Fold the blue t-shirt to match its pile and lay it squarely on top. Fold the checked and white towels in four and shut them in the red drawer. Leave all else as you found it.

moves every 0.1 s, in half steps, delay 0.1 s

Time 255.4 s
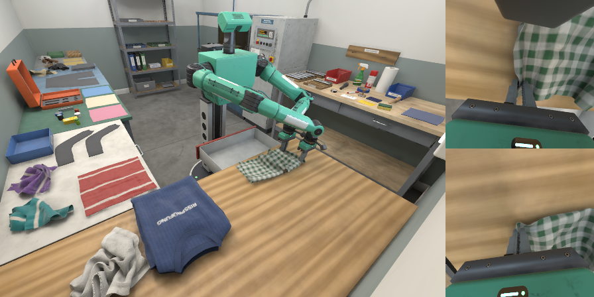C535 R627684481493600499419493442003e544597486 L606685506496600493418493443003e652633591

hold
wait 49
R492492497 L497488500
R490478493498502499500 L494476501500500497500
R484458488 L491454499
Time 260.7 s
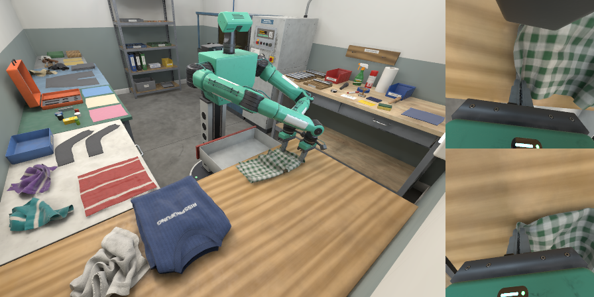C535 R626683481492600499419493442003e543596485 L606684506496600493419493443003e652633591

R479440488 L485438497
R474432484 L481432492501498498500
R473434483 L476434485
R474436481 L476436483501500498500
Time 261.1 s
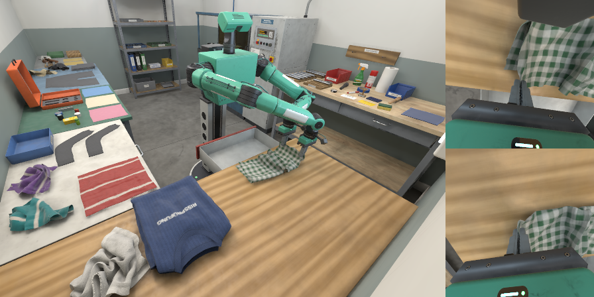C535 R623672478493600498419493442003e538588479 L604672505497600493419494442003e653630587

R474438484503500500500 L473436483
R473436486 L474436484501500498500
R473436483501500498500 L473436483502500497500e492466455
R473436483 L473438483e500444456
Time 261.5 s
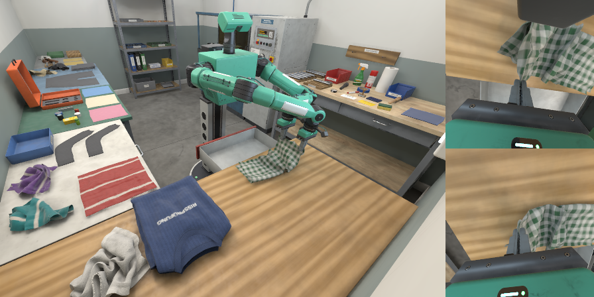C535 R618659474493600499419494442003e532579474 L599659501498600494419495442003e651625579

R474438484501500498500 L473436483e500440458
R474438484 L474436484501500498500e498444462
R474440484501500498500 L474438484e495436459
R478450489 L479450488e496446470
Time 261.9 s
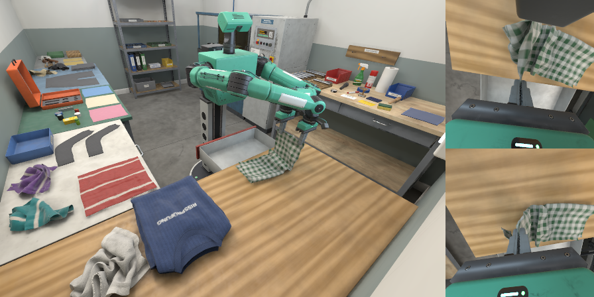C535 R613646471495600500419496442003e525571470 L593646498499600495419497442003e651614571

R483462493 L484462491
R492480497 L491480496
R497492498
hold
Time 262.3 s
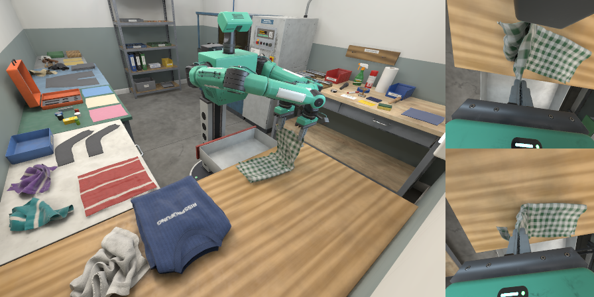C535 R610640469495600500419496442003e521566468 L591640496499600495419497442003e650606566

hold
hold
hold
R498498503 L498500503
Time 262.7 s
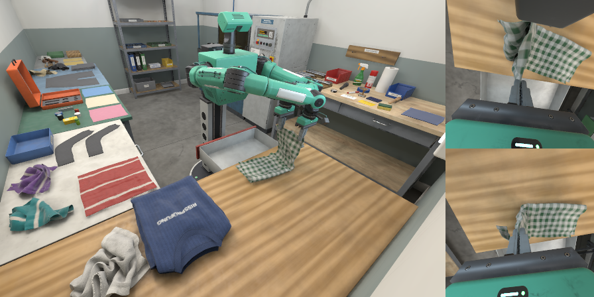C535 R610640469495600500419496442003e521566468 L591640496499600495418497442003e650606566

hold
hold
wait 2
R505508506501502498500 L505508506501500498500
R515520513 L515518513
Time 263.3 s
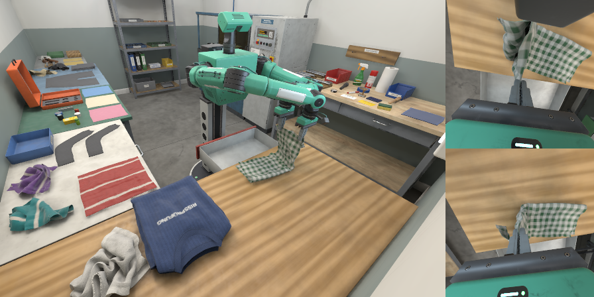C535 R610640469495600500419496442003e521566468 L591640496499600495418497442003e650606566

R527534521 L528532522501500498500
R536542525501500498500 L536542528501502498500
R538548529502500497500 L540548531
R538546529502502497500 L540546531501502498500
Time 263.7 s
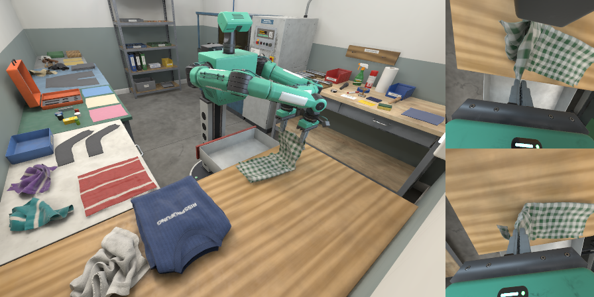C535 R615646473496600501418497443003e526571471 L596646500501600496418498442003e653609572

R536546528 L540546531502500497500
R536548528502502497500 L538548529
R533550526 L535550527501502498500
R530552524 L531552525
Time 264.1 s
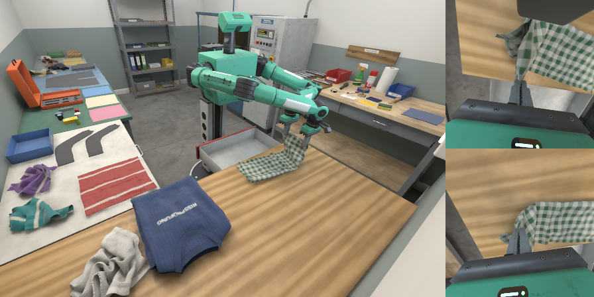C535 R624657478497600503417500444003e534579476 L605657506502600497418500443003e657613582

R528554522 L530554524
R525556523498502499500 L528556522e509514536
R525556523 L528556522
R525554520 L527554521500502500500
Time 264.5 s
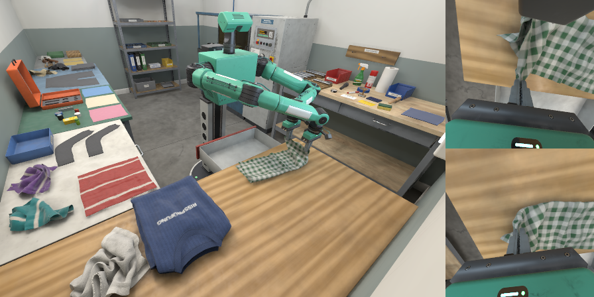C535 R630668483498600503417500444003e541588482 L612668511502600498417500444003e659617590

R520544517 L522544518
R512530514 L515530513
R504514508 L507516507
R499504502
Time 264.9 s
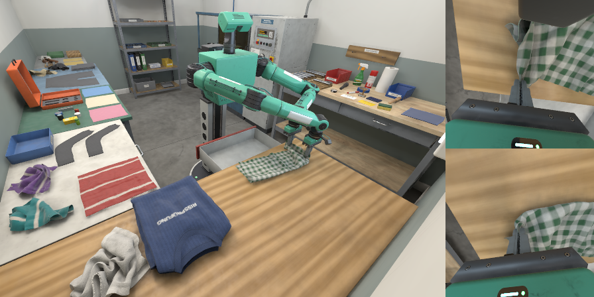C535 R635678487498600503417500445003e547596489 L617678514502600498417500445003e660620596

hold
R496498499500502500500
hold
hold
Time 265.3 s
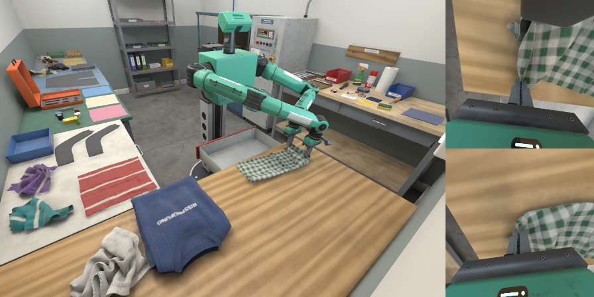C535 R636679487498600503416500445003e547596490 L617679515502600498417500445003e660620597

R496498502500500500509 L497498500498500499509
hold
hold
hold
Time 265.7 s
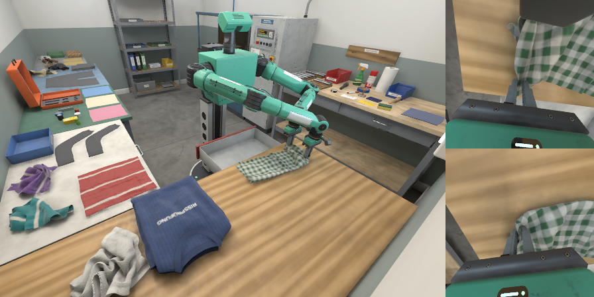C535 R636679487498600503416500445012e547596490 L617679515502600497417500445012e660620597

R497496500500500500510 L497496500500500500510
R497494500 L497494500
R497492500500500500503 L497492500500500500503
R496482499 L497484500
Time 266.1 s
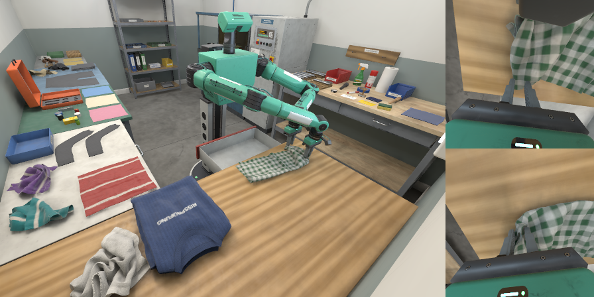C535 R636679487498600503416500445022e547596490 L617679515502600497417500445022e661620597

R496472499501500498503 L497472500501500498503
R496462499 L496462499
R492454497500500500505 L491456499500500500508
R478440489 L480444491500502500500
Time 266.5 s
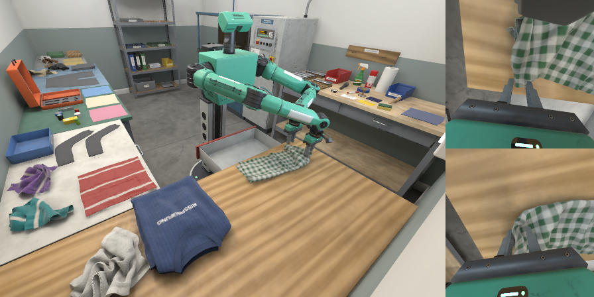C535 R636674487498600504416501445028e546593489 L617674515503600497417501445028e661618596

R461432479500502500503 L465434480500504500506
R440438470 L448438470500504500500e489478446
R432454464501502498500e440454443 L438452463500504500503e480482435
R426476460501502498500e434468444 L432474461501504498500
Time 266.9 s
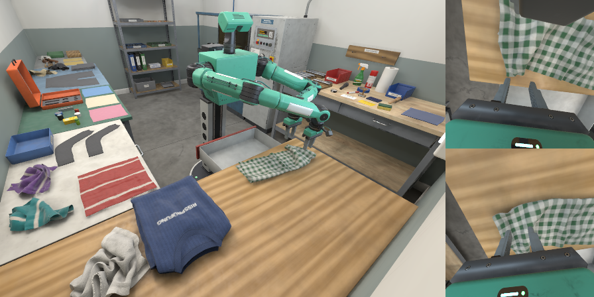C535 R629662483498600503416500446036e539583480 L611662511502600497416500446041e660614589

R422492457501504498503e432476447 L427490458500502497503
R419500455501504498500e429490447 L424498458501502496500
R419496455501504498500e429490452 L425498457502504497503
R419498455501502498500e428494456 L422498457501504498500
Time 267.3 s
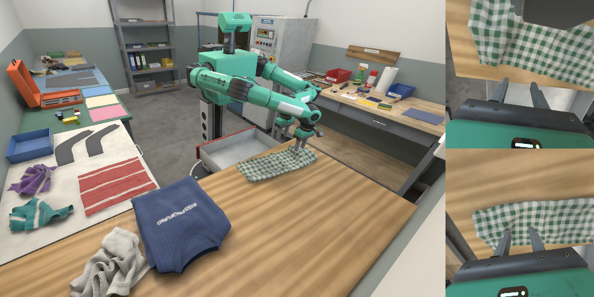C535 R613659474500600504415502448039e524577468 L597659502504600497415502448047e653614574

R421498456501502498500e425492461 L422498457501502498504
R421500456501504498500e427496465 L424498458500502497500
R421498456501504498504e424496468 L424500458500504497503
R421498456503502500500e426498472 L424500458501504498500
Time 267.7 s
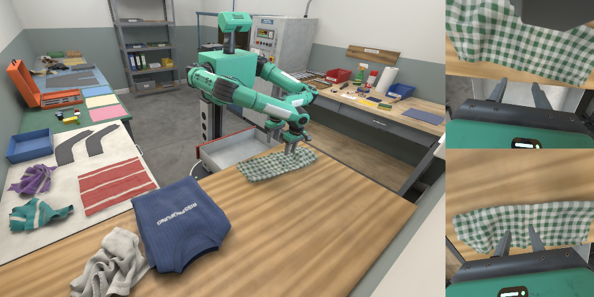C535 R597659464502600504413504450039e508574459 L581659493505600499414504450054e642614559

R422498454503502500500e429498476 L424498458501504498503
R421498456501504498500 L425498457
R421498456501504498503 L427498458500502497503
R421498456501502498500 L426498460500504497500
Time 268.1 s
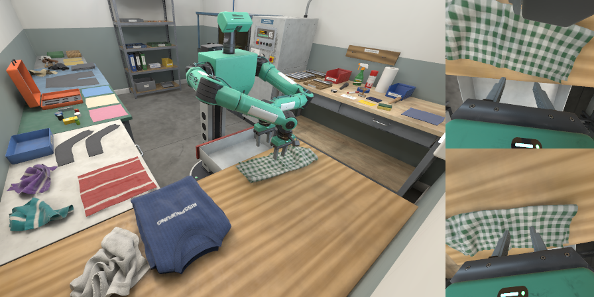C535 R581659455503600506412506452043e491573454 L566659484507600500412506452060e629614546

R422502457501502498500 L426500460
R426512460 L430514460500502500500
R432526461500502500500 L435528464
R437542465 L440542467e432508471
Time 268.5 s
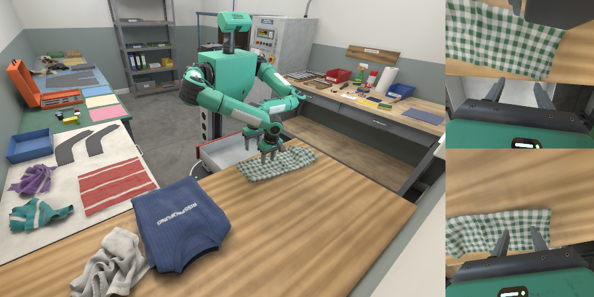C535 R565660445505600506412507453046e475574451 L550660474508600500412507454063e614614537

R440550467 L444546468
R450544474 L456540476
R466530483 L467530484
R483514493 L483514493
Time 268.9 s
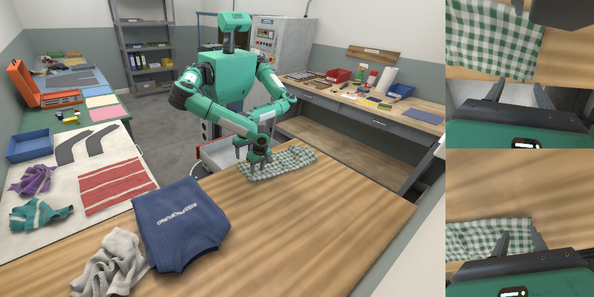C535 R552670438505600507411507454046e465578450 L539669467508600501411507454063e601616532

L496504499
hold
hold
hold
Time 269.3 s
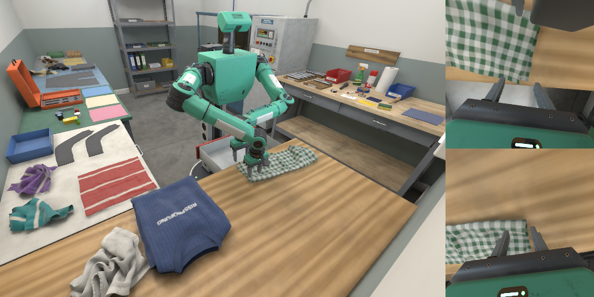C535 R550672436505600506411507454046e464580450 L537672466508600500411507454063e598617531

hold
hold
R504496505 L502496504
hold
hold
